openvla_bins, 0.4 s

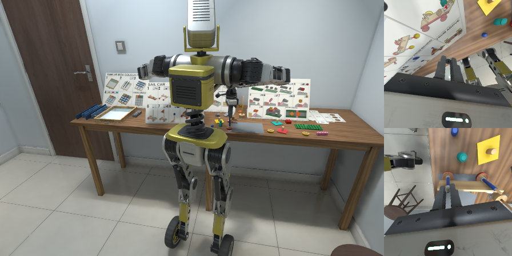R 247 -81 1395, 3 90 44, -6 -44 90, 12. L -4 -198 1463, 2 90 44, 59 34 -73, 13. Base. Camera 643, -3 -90 -44

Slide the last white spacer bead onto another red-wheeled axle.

128 128 128 128 128 128 63 128 128 128 128 128 128 0 128 128 128
